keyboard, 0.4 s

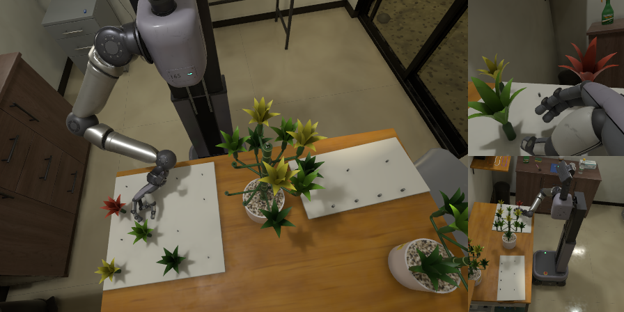R -360 760 188, 13 50 -85, -99 1 -15, 29, tips 13 19 105, 20 60 106, 5 60 105, -9 34 55. Base. Camera 807, -8 88 47, 100 9 0

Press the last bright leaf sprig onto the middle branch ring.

> d5 f14 s36
